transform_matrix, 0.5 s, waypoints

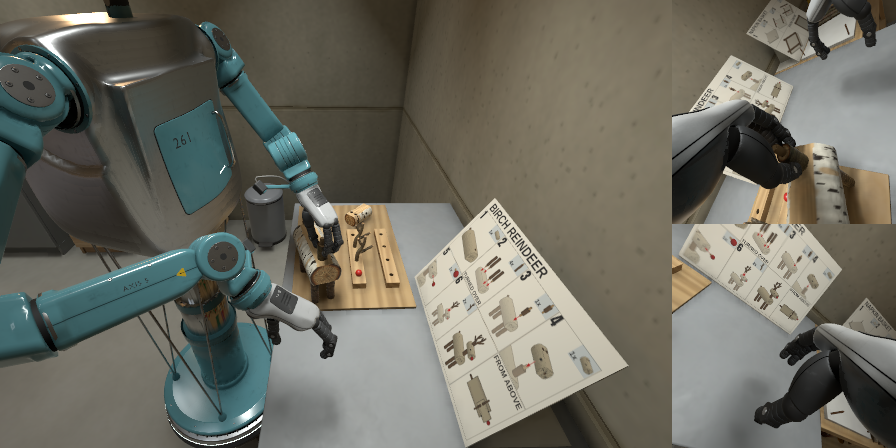R 420 -260 959, 2 0 -100, 100 2 2, 74, tips 15 4 125, 23 92 126, 6 92 125. L 399 -27 984, 4 -2 -100, -87 49 -5, 20, tips 15 -29 124, 24 -64 125, 7 -64 125. Base. Camera 550 -574 1460, -17 79 -59, 97 22 1
right matrix: -0.017 1.000 0.023 0.420 1.000 0.017 0.000 -0.260 -0.001 0.023 -1.000 0.959; gripper: 0.074; thumb: 0.015 0.004 0.125; index: 0.023 0.092 0.126; middle: 0.006 0.092 0.125
left matrix: -0.493 -0.869 0.044 0.399 -0.870 0.493 -0.022 -0.027 -0.002 -0.049 -0.999 0.984; gripper: 0.020; thumb: 0.015 -0.029 0.124; index: 0.024 -0.064 0.125; middle: 0.007 -0.064 0.125
base: 0.000 0.000 0.000

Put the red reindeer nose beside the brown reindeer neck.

right matrix: -0.020 1.000 0.021 0.420 1.000 0.020 0.000 -0.260 -0.001 0.020 -1.000 0.959; gripper: 0.047; thumb: 0.015 0.014 0.125; index: 0.024 0.080 0.126; middle: 0.006 0.079 0.125
left matrix: -0.493 -0.869 0.044 0.399 -0.870 0.493 -0.023 -0.027 -0.002 -0.049 -0.999 0.999; gripper: 0.040; thumb: 0.015 -0.019 0.124; index: 0.024 -0.074 0.125; middle: 0.007 -0.074 0.125
